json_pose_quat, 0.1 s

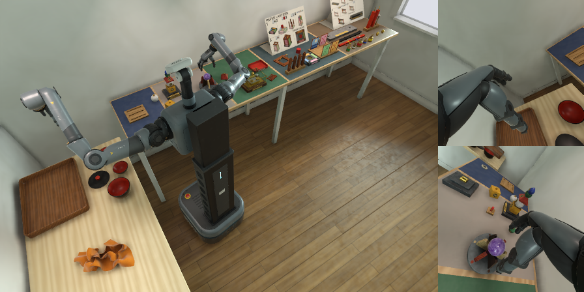R 555 -465 169, 1 -1 -100, 39 92 0, 85, tips 17 -4 124, 28 97 125, 6 97 125, -13 40 66. L 432 568 417, 0 0 -100, -100 0 0, 96, tips 17 13 122, 29 -106 123, 6 -107 125, -18 -107 121. Base. Camera -844 461 1300, 52 -36 -78, -62 -78 -5
{"right": {"position": [0.555, -0.465, 0.169], "rotation": [0.004, 0.198, 0.980, -0.003], "gripper": 0.085, "thumb": [0.017, -0.004, 0.124], "index": [0.028, 0.097, 0.125], "middle": [0.006, 0.097, 0.125], "ring": [-0.013, 0.040, 0.066]}, "left": {"position": [0.432, 0.568, 0.417], "rotation": [0.000, 0.707, -0.707, 0.000], "gripper": 0.096, "thumb": [0.017, 0.013, 0.122], "index": [0.029, -0.106, 0.123], "middle": [0.006, -0.107, 0.125], "ring": [-0.018, -0.107, 0.121]}, "base": [0.000, 0.000, 0.000]}

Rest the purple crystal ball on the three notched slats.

{"right": {"position": [0.547, -0.496, 0.196], "rotation": [0.003, 0.198, 0.980, -0.002], "ring": [-0.013, 0.041, 0.066]}}
